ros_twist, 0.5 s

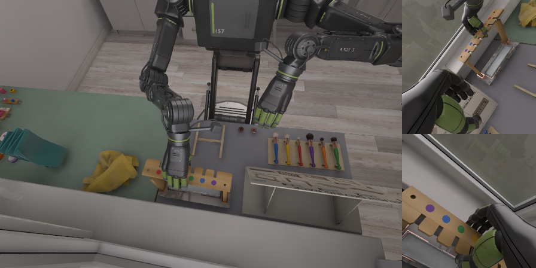R 624 -72 225, 0 -1 -100, 100 1 0, 53, tips 14 12 124, 21 80 126, 4 80 125, -12 80 121, -28 77 110. L 411 145 291, 0 0 -100, -92 39 0, 38, tips 15 -20 125, 21 -73 125, 4 -73 126, -12 -74 122, -27 -76 109. Base. Camera 819 71 871, -46 -17 -87, -20 98 -8

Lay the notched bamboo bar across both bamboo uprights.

right_twist: {linear: {x: 0.000, y: 0.003, z: -0.006}, angular: {x: 0.03, y: -0.01, z: 0.02}}
right_gripper: {position: 0.038}
right_thumb: {thumb_x: 0.000, thumb_y: 0.000, thumb_z: 0.000}
right_index: {index_x: 0.000, index_y: 0.000, index_z: 0.000}
right_middle: {middle_x: 0.000, middle_y: 0.000, middle_z: 0.000}
right_ring: {ring_x: 0.000, ring_y: 0.000, ring_z: 0.000}
right_little: {little_x: 0.000, little_y: 0.000, little_z: 0.000}
left_twist: {linear: {x: 0.000, y: 0.000, z: 0.000}, angular: {x: 0.00, y: 0.00, z: 0.00}}
left_gripper: {position: 0.038}
left_thumb: {thumb_x: 0.000, thumb_y: 0.000, thumb_z: 0.000}
left_index: {index_x: 0.000, index_y: 0.000, index_z: 0.000}
left_middle: {middle_x: 0.000, middle_y: 0.000, middle_z: 0.000}
left_ring: {ring_x: 0.000, ring_y: 0.000, ring_z: 0.000}
left_little: {little_x: 0.000, little_y: 0.000, little_z: 0.000}
cmd_vel: {linear: {x: 0.000, y: 0.000}, angular: {z: 0.000}}
